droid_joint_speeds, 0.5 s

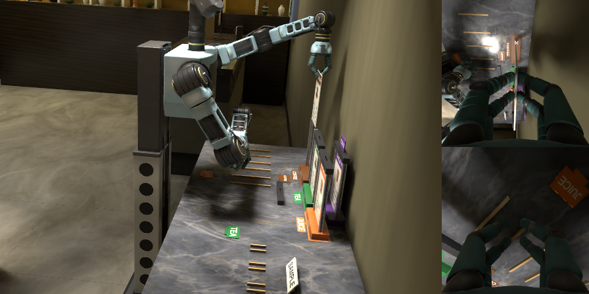R joints 31 3 -83 106 32 -104 -47, 230 80 66, 0 0 -100, -74 68 0, 14, tips 18 -15 131, 19 15 131, -19 15 131, -19 -15 132. L joints 110 40 -86 74 -74 107 40, 530 220 444, 0 -11 -99, 100 3 0, 0, tips 18 8 129, 19 -7 129, -19 -7 129, -19 7 129. Torso joints 730. Base. Camera 326 -1701 782, -9 94 -34, 99 11 5

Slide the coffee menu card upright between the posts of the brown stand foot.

[0.00, 0.00, 0.00, 0.00, 0.00, 0.00, 0.00, 0.88, 0.000, 0.000, 0.000, 0.000, 0.000, 0.000, 0.000, 0.000, 0.000, 0.000, 0.000, 0.000, -0.07, 0.01, -0.02, 0.08, -0.02, -0.08, 0.04, 1.00, 0.000, 0.000, 0.000, 0.000, 0.000, 0.000, 0.000, 0.000, 0.000, 0.000, 0.000, 0.000, 0.000, 0.000, 0.000, 0.000]
